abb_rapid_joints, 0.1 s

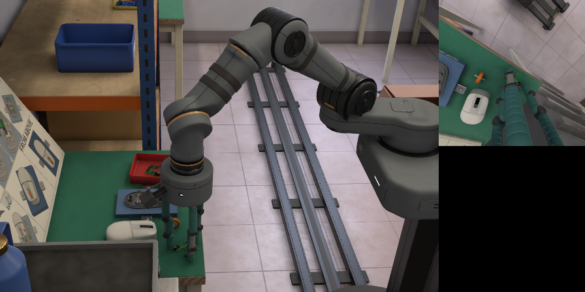R joints 9 -42 44 85 -16 59 120, 578 201 14, 1 0 -100, -97 23 -1, 47. Torso joints 668. Camera 610 1131 851, -9 -84 -54, -100 8 4
MoveAbsJ [9.4,-41.7,43.6,85.4,-16.3,59.2,120.0], vmax, fine, tool0;
g_MoveTo 46.8;
Set_torso [667.7];

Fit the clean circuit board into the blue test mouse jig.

MoveAbsJ [9.3,-41.5,42.9,85.4,-16.6,59.8,119.8], vmax, fine, tool0;
g_MoveTo 38.7;
